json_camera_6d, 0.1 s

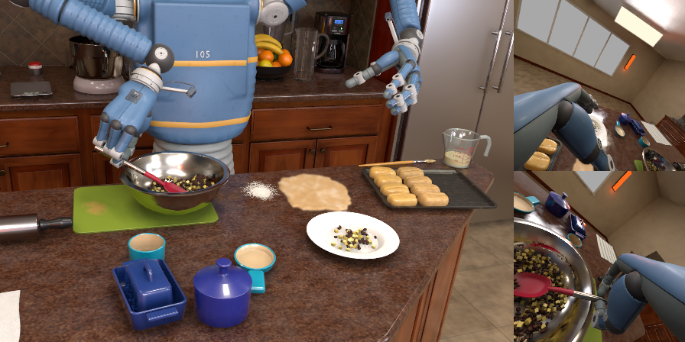R -379 -24 1492, -37 86 36, -20 30 -93, 0, tips 29 55 176, 34 91 179, 11 70 104, -17 50 139. L 334 -241 1598, -80 57 -20, -45 -34 82, 154, tips 26 17 196, 37 -167 198, 7 -168 200, -22 -169 194. Camera 1643, 6 -91 -40
{"right": {"position": [-0.379, -0.024, 1.492], "rotation": [0.908, 0.415, -0.059, -0.200, 0.304, -0.931], "gripper": 0.000, "thumb": [0.029, 0.055, 0.176], "index": [0.034, 0.091, 0.179], "middle": [0.011, 0.070, 0.104], "ring": [-0.017, 0.050, 0.139]}, "left": {"position": [0.334, -0.241, 1.598], "rotation": [-0.400, -0.747, -0.531, -0.450, -0.345, 0.824], "gripper": 0.154, "thumb": [0.026, 0.017, 0.196], "index": [0.037, -0.167, 0.198], "middle": [0.007, -0.168, 0.200], "ring": [-0.022, -0.169, 0.194]}}

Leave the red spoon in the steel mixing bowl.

{"right": {"position": [-0.379, -0.025, 1.492], "rotation": [0.907, 0.417, -0.057, -0.198, 0.303, -0.932], "gripper": 0.000, "thumb": [0.029, 0.053, 0.176], "index": [0.034, 0.092, 0.179], "middle": [0.011, 0.070, 0.104], "ring": [-0.017, 0.050, 0.139]}, "left": {"position": [0.334, -0.242, 1.598], "rotation": [-0.401, -0.747, -0.531, -0.450, -0.344, 0.824], "gripper": 0.154, "thumb": [0.026, 0.017, 0.196], "index": [0.037, -0.167, 0.199], "middle": [0.007, -0.168, 0.200], "ring": [-0.022, -0.169, 0.194]}}
